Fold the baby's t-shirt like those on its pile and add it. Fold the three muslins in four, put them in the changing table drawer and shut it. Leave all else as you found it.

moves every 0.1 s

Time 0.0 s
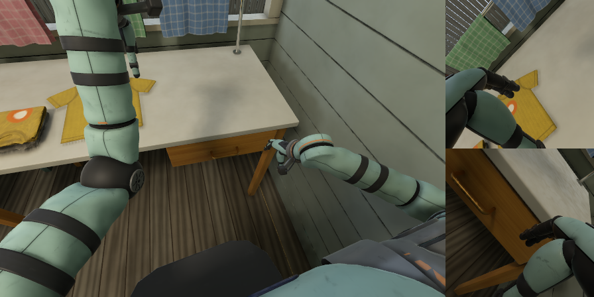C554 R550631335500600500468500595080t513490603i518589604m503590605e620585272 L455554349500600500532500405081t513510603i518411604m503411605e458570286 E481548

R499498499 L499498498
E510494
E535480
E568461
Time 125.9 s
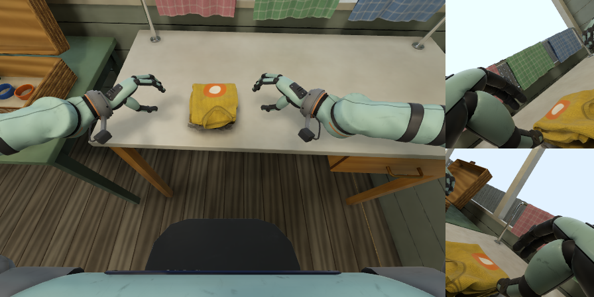C561 R526588338441574533461438568039t512514604i518565605m503565605e625550276 L459588337559573533460563433039t512487604i518435605m503434606e371551261 E500554

R504481515499504500500e494472510 L504481515499495502500
R505476519499506499500e491467511 L505477519498493502500t501501500i500499500
R505473522498507499500e490464510 L506473522498492502500e512460525
R505471523498507499500t501499500e489463510 L506471524499492503500m500499500e516459523
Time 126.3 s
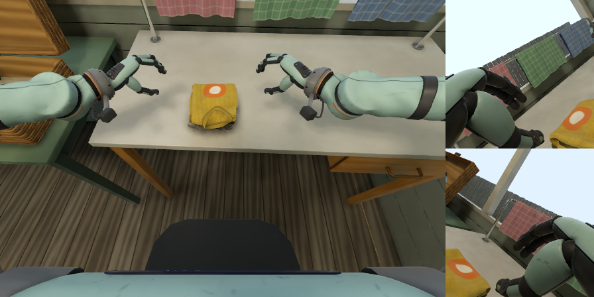C561 R528580345444575535465440572040t512513604i518566605m503566605e622536280 L460581344555575536465560429040t513487604i518434605m503434606e374537270 E500554

R505470524498507499500 L506469524499492503500t500501500
R505470524498507499500i500501500m500501500 L508469524498492503500i500499500
R505470524498507499500 L509469524498492503500
R505470524498507499500t500499500 L508469524499492503500t500501500m500499500
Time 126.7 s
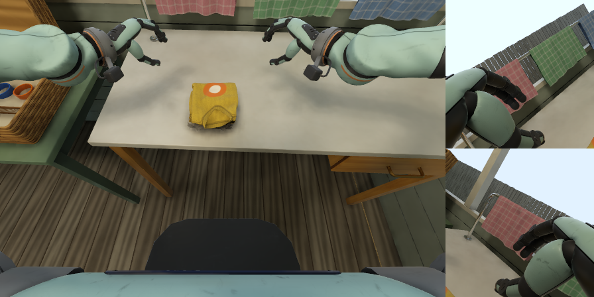C562 R530568356449577538472443577041t513512604i518566605m503567605e615518282 L463568355548578540471557423042t513488604i518434605m503433606e384517278 E500554

R505470524498508499500 L507469525499491503500
R505470524499508499500i500501500m500501500 L507469525499491503500t500501500i500499500
R505469524499507499500 L507469524499491504500
R505470524498507499500t500499500 L507469525499492503500t500501500
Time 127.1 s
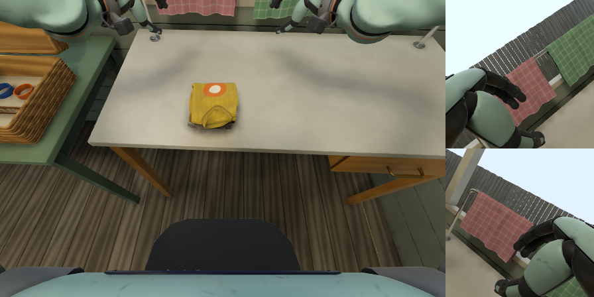C562 R533554369454579541481446582043t513512604i518567605m503568605e602499283 L466554369538581544481554418043t513488604i518433605m503433606e404494281 E500554

R505470524498508499500 L506474521500494502500
R504472522499507499500 L503487510
R501482513499505499500
R498493503500502499500 L500499499
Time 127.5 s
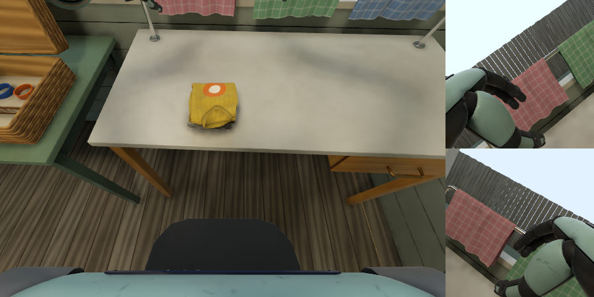C562 R535543378459580543489448585044t513511604i518568605m503568605e590488282 L467547375534582546484553417044t513489604i518432605m503433606e414486282 E500554

hold
hold
hold
hold
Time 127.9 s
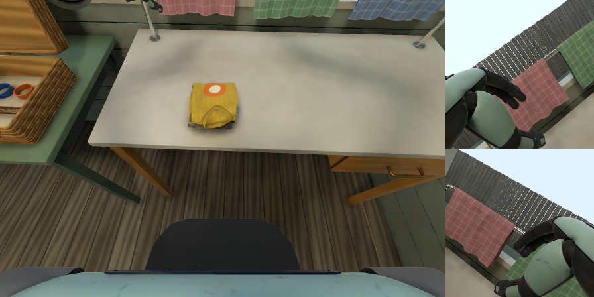C562 R535543378459580544489448585044t513511604i518568605m503568605e589488282 L467547375534582546484553417044t513489604i518432605m503433606e415486282 E500554

hold
R499499498
hold
hold
hold
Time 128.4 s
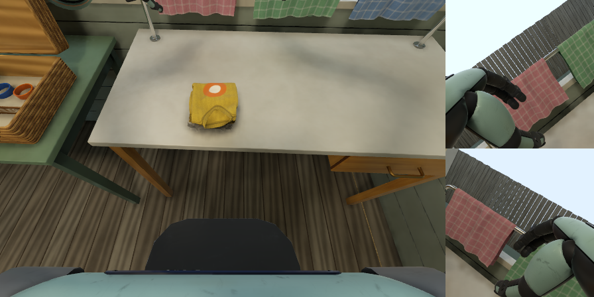C562 R535543378459580544489448585044t513511604i518568605m503568605e589488282 L467548375534582546484553417044t513489604i518432605m503433606e415486282 E500554

L505499497499502500500
L517502494498507499500e502504507
L532506488495513498500e501509512
R500499499 L545509482492518498500e498515515
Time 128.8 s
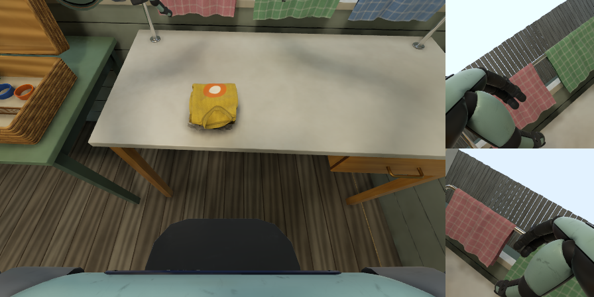C561 R535544378459580544489448585044t513511604i518568605m503568605e589488283 L475550372540583539476550417044t513489604i518432605m503433606e416488284 E500554

L552511475491522499500e496521518
L551510471490524500500e494526520
L545508471490523503500e491531521
L534505476492518506500e489536521
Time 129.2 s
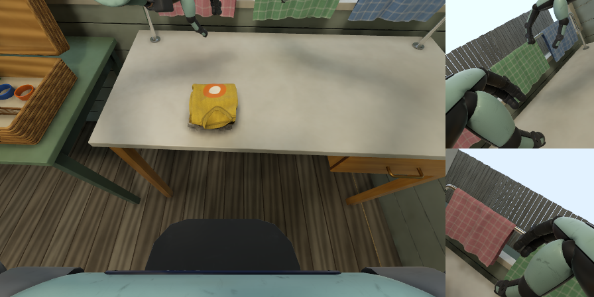C561 R535544378459580544489448585044t513511604i518568605m503568605e589488283 L494554362547587515452540422044t513489604i518432605m503432606e414497291 E500554

L521500486496511507500e487539519
L506494501500503507500e488541518
L491487517504493506500e486542514
L478481530508484505500e488539511
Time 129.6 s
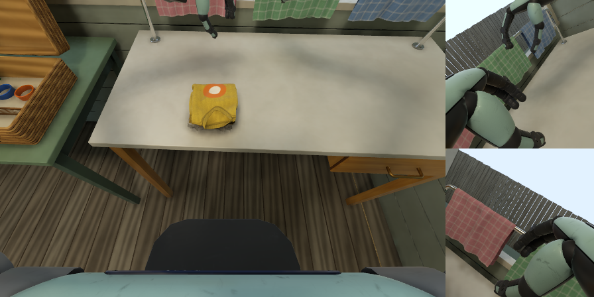C561 R535544378459580544489448585044t513511604i518568605m503568605e589488283 L500553361537593508441530425044t513489604i518432605m503432606e409513298 E500554

L467475538510477502500e489534508
Re499501501 L458470539510474498500e490531504
L454470536510473496500e491526502
L455473529510475496500e493522501
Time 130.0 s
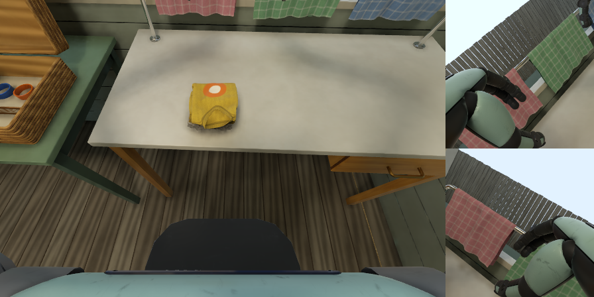C562 R535544378459580544489448585044t513511604i518568605m503568605e589487282 L485543376531590530467540414044t513489604i518432605m503432606e404526299 E500554

L461479521508479496500e495519501
L473486512506486497500e497513501
L488492505503493499500
hold
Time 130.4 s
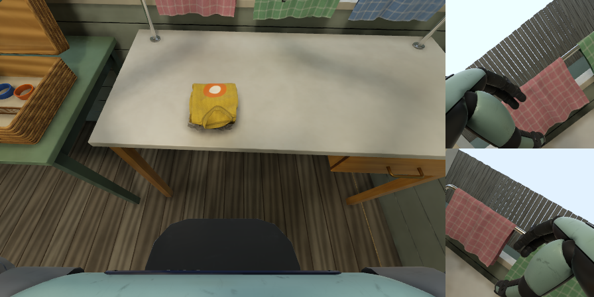C562 R535544378459580544489448585044t513511604i518568605m503568605e589488282 L469536386524585547493549413044t513489604i518432605m503432606e402531299 E500554

hold
hold
hold
R498499498500499500500 L500498499
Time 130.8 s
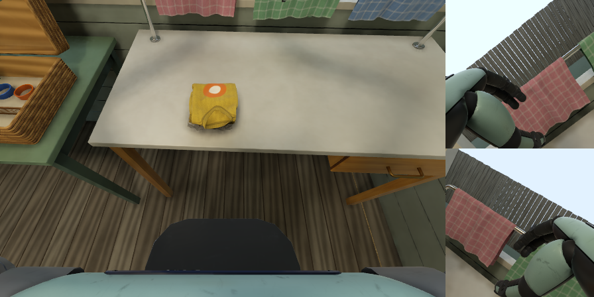C561 R535544378459580544489448585044t513511604i518568605m503568605e589488282 L470536386524585547494550413044t513489604i518432605m503432606e402531300 E500554

R491501496499497500500
R479504492497492501500
R466508486495486502500
R457510481493482502500e504519516
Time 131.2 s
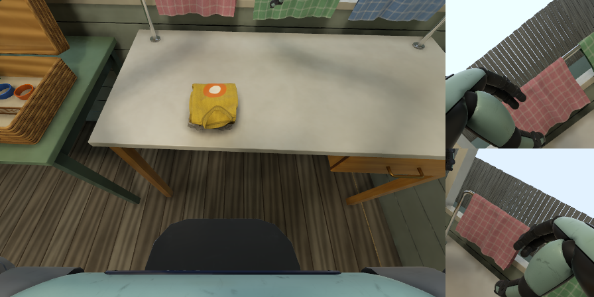C561 R526546375453581535479451585044t513511604i518568605m503568605e590491285 L470536386524585547493550413044t513489604i518432605m503432606e402531300 E500554

R455509477492479501500e504523518
R457508474492479500500
R465505476493482498500e513536519
R477501483496487497500e513539518
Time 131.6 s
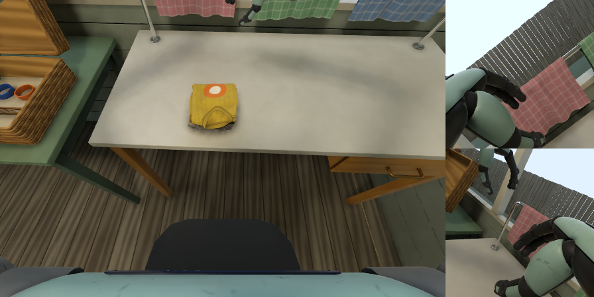C561 R509551365447584513457460581044t513511604i518568605m503568605e592501292 L470536386524585547493550413044t513489604i518432605m503432606e402531300 E500554

R491496495499494496500e514540515
R505491507502502496500e515543513
R519486518504509497500e516542509
R531482526506516499500e514537505 Le501501501
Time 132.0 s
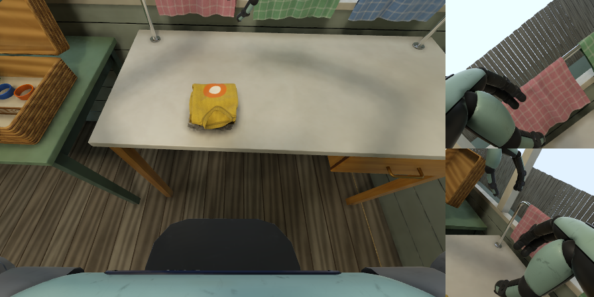C561 R509548367453588512453464580044t513511604i518568605m503568605e599518297 L470536386524585547493550413044t513489604i518432605m503432606e402531299 E500554

R540478531508521500500e512533502
R544477530508523502500e510528501
R545478526507522503500e509523499
R540481520506519503500e506517499
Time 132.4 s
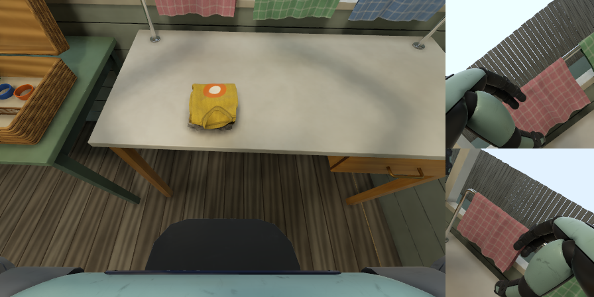C562 R526540380459585533478455587044t513511604i518568605m503568605e604530296 L470535386524585547493550413044t513489604i518432605m503432606e402530299 E500554

R529487513505514502500e503514500
R515491506503507501500e501507500
hold
R499498498501501500500
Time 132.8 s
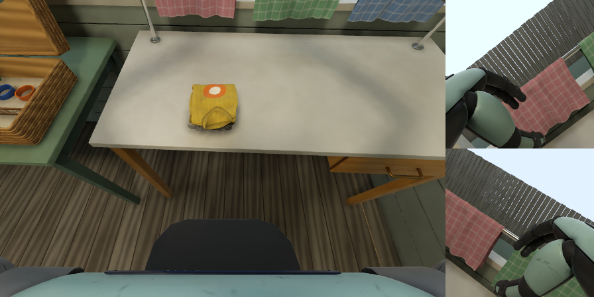C561 R537536386463582544494451587044t513511604i518568605m503568605e606534296 L470536386524585547493550413044t513489604i518432605m503432606e402531300 E500554

hold
hold
E500496
E500476
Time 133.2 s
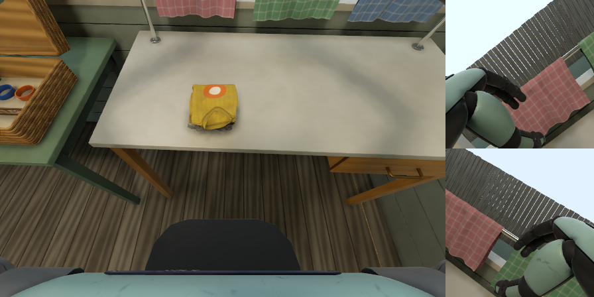C561 R537536386463581545495450586044t513511604i518568605m503568605e606534296 L470536386524585547493550413044t513489604i518432605m503432606e402531300 E500554

E500448
E500424
E500419
E500436
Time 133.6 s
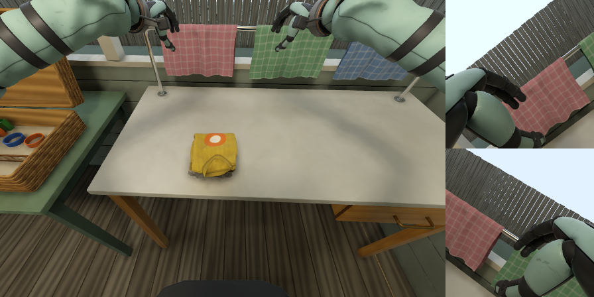C548 R537540382463581545495450586044t513511604i518568605m503568605e606537292 L470540383524585547493550413044t513489604i518432605m503432606e402534296 E500542

hold
hold
hold
hold
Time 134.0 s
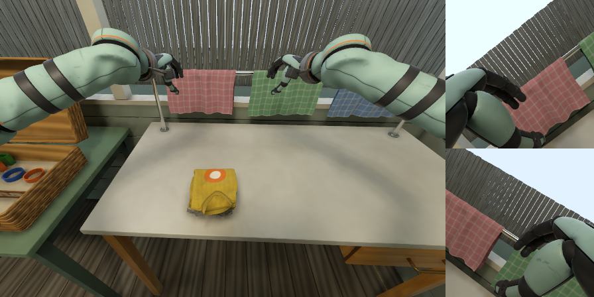C539 R536543380463581545495450586044t513511604i518568605m503568605e606541290 L470543380524585547493550413044t513489604i518432605m503432606e402538294 E500532

hold
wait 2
B502502500
B510508499
B520516497
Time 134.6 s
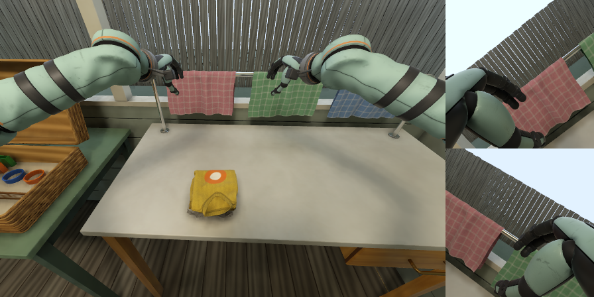C538 R536543380463581545495450586044t513511604i518568605m503568605e604541292 L469542381524585547493550414044t513489604i518432605m503432606e400538295 E500532

B530524495
B538531494
B544536494
B547538493
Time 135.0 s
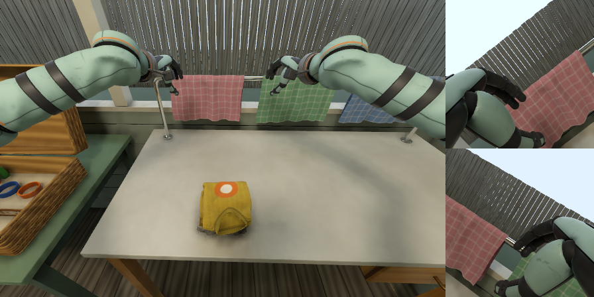C538 R536544381463582545494450586044t513511604i518568605m503568605e605541291 L469544381524585547494549413044t513489604i518432605m503432606e401538294 E500532

B547538493
L502496495501500500500 B545537493
B541533494
B535528495
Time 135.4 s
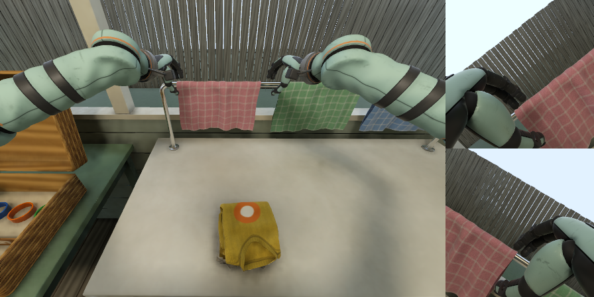C539 R537543380463582545494450586044t513511604i518568605m503568605e606541289 L470543380525585547494550414044t513489604i518432605m503432606e402538293 E500532

B527522496
B518514497
B508506499
R505497495
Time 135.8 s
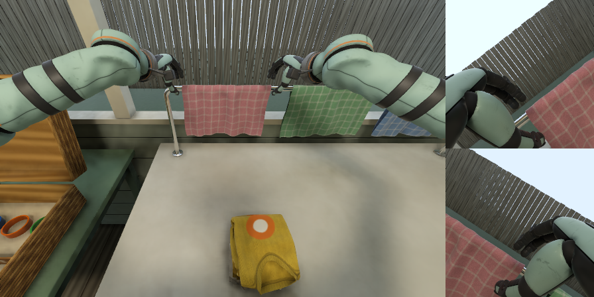C539 R537543379463582545494450587044t513511604i518568605m503568605e608540288 L470544379525585547494550413044t513489604i518432605m503432606e403537291 E500532

hold
hold
hold
L498502503
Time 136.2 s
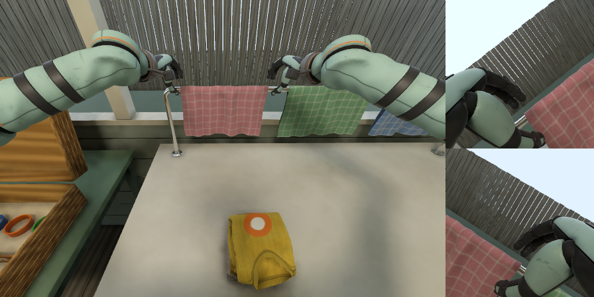C538 R537543380463581545495450586044t513511604i518568605m503568605e605541291 L469543381524585547494550414044t513489604i518432605m503432606e401538294 E500532

hold
hold
hold
hold
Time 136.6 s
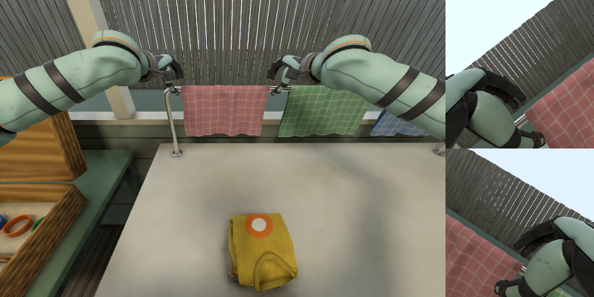C539 R537543380463581545495450586044t513511604i518568605m503568605e606541290 L470543380524585547494550414044t513489604i518432605m503432606e402538293 E500532

R501500505 L500500505
R501503513 L499503513
R501506520 L498506520
R503507525 L498507524
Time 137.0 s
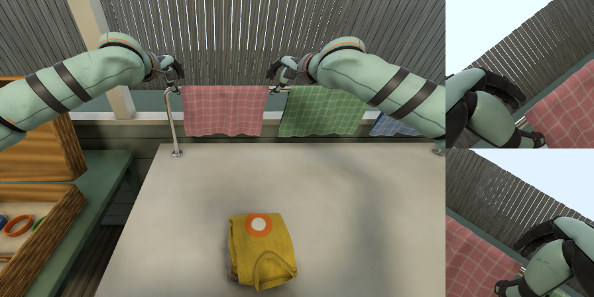C538 R537545386463582545494450587044t513511604i518568605m503568605e603542293 L469545386524585547493550414044t513489604i518432605m503432606e404539296 E500532

R503507528 L499507527
R503507528 L499506528
R503507527 L499506527
R503506525 L499506525
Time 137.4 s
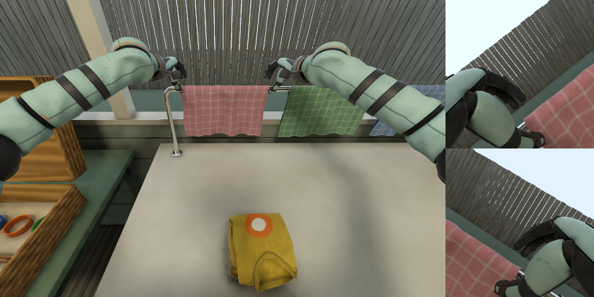C539 R539549398463582544494450587044t513511604i518568605m503568605e595544298 L469549398524585547493549413044t513489604i518432605m503432606e413541300 E500532

R502504520 L499504520
R502503514 L499502514
R501501506 L500500506
hold
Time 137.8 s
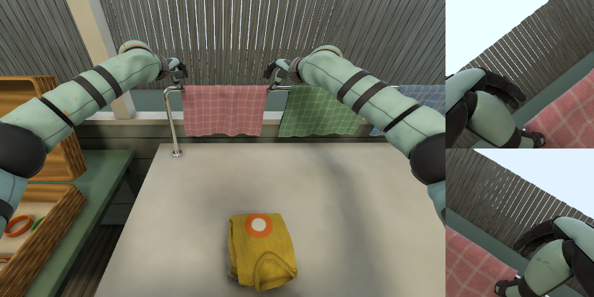C539 R540551405463582544494450587044t513511604i518568605m503568605e588545300 L468551405524585547493550413044t513489604i518432605m503432606e419542302 E500532

R500497498
hold
hold
R498501500t500501500 L501501500t500499500i500501500m500501500
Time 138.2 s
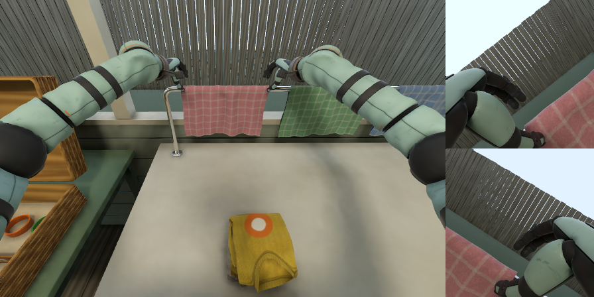C538 R540551406463581545494450586044t513511604i518568605m503568605e588545301 L469551406524585547494550414044t513489604i518432605m503432606e419542302 E500532

R497504502t500503500i500497500m500498500 L501503502t500497500i500503500m500502500
R497506503t500504500i500498500m500499500 L502506504t500496500
R496507504t500507500i500495500m500498500 L502508504t500498500m500503500
R496508504t500502500i500497500m500497500 L503509505t500498500i500502500m500502500
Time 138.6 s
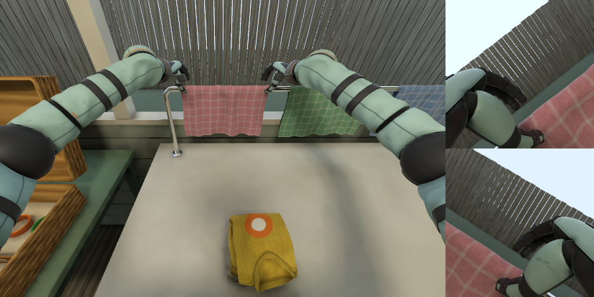C539 R538553407463581545494450586039t513514604i518566605m503567605e585546302 L469553408524585547494550414039t513486604i518435605m503434606e421544303 E500532

R495508504t500503500m500499500 L503509505t500494499i500504499m500503499
R496507503t500500501i500499500m500499500 L503506503t500500501i500501500m500501500
R498504502t500501500i500499500 L501504502t500496500i500503500m500502500
R498501500t500505499i500496500m500498500 Lt500501500i500499500m501500500
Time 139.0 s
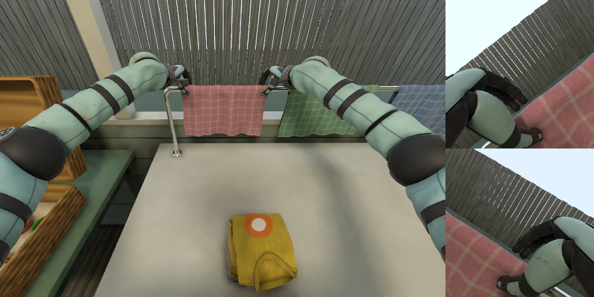C539 R537558410463582545494450586034t513517605i518563605m503565605e582548303 L470557410524585547494550414034t513484605i518438605m503437605e425545304 E500532

Rt500501500i499500500m500501500 Li499500500m500501500
Rt500498500i500501500m500498500 Lt500501500i500499500
R500498497t500501500i500498500 Lt500498500i500502500m500503500
Rt500504500i500496500m500496500 Lt500496500i500504500m500505500
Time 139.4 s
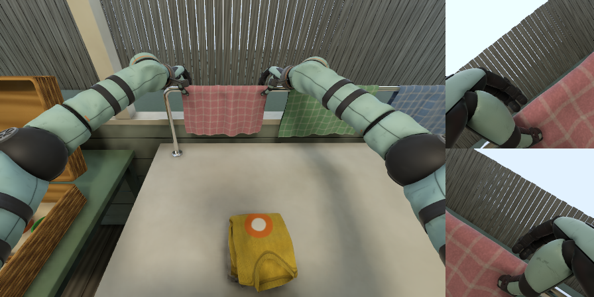C539 R537558410463581545494450586032t513518604i518561605m504563605e582548303 L470558411524585547494550414033t513484604i518438605m503438605e425545304 E500532

Ri500496500m500496500 Lt500495500i500504500m500505500
Rt500504500i500496500m500496500 Li500504500m500505500
Rt500504500i500496500m500496500 Lt500495500i500504500m500505500
Rt500504500i500496500m500496500 L500499498t500495500i500504500m500505500
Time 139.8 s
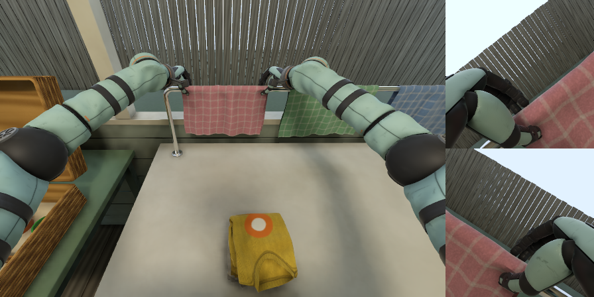C539 R537558410463581545494450586024t513521604i518557605m504559605e582548303 L470558411524585547494550414026t513482605i518442605m503444605e425545304 E500532

Rt500505500i500495500m500496500 Lt500494500i500504500m500505500
Rt500506500i500495500m500496500 Lt500493500i500504500m500505500
Ri500495500m500496500 Lt500498499i500504500m500505500
Rt500502499i500494499m500496500 Lt500498499i500505500m500505500
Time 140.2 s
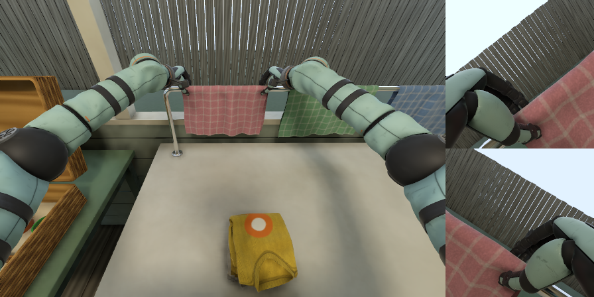C538 R537558410463581545495450586019t513521606i518553606m504553605e582548303 L470558411524585547494550414019t513481605i518448605m503451606e425546305 E500532

Ri500493499m500496500 Li500505500m500506500
Ri500497499m500495500 Li500505500m500506499
Rm500495500 Li500506500m500507499
Rm500495500 Li500507500m500508499
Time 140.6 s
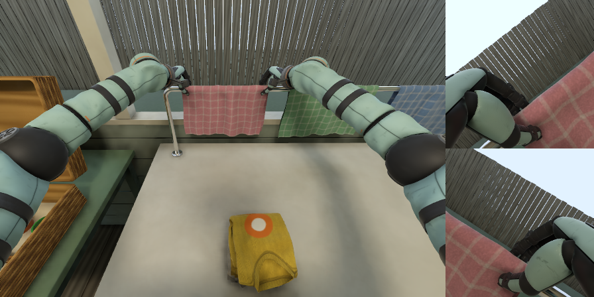C539 R537558410463581545495450586018t513520605i518551606m504550606e582548303 L470558411524585547494550414017t513482605i518451606m503454607e425545304 E500532

Rm500494500 Li500509499m500503499
Ri500498500m500493499 Lt500493499i500506498m501505497
Rm500492499 Lt501488498i499509497m501507497
Rt500506499i500497499m500496498 Lt501484497i499512496m501508496
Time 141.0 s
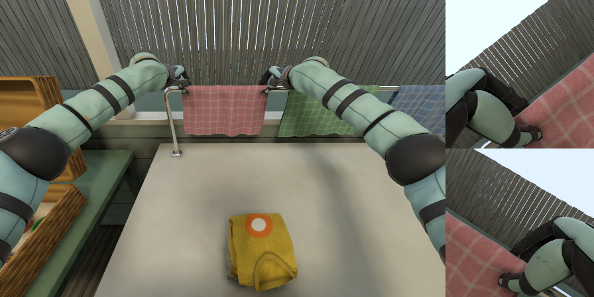C539 R537558410463581545495450586017t513520605i518551606m503548607e582548303 L470557411524585547494550414016t513482605i518452607m503455607e425545304 E500532

Rt500510498i499494498m501494497 Lt501482496i499512495m501509496
Rt501515497i499491497m501493496
hold
Rm500492496
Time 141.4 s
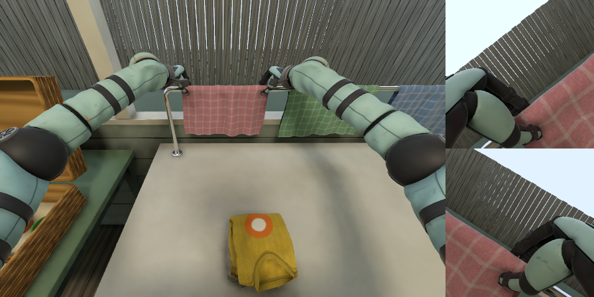C539 R537558410463581545494450586016t513521605i518551606m504548607e582548303 L470557411524585547494550414015t513482605i519453607m504455607e425545304 E500532

hold
hold
Rt501515496
hold
hold
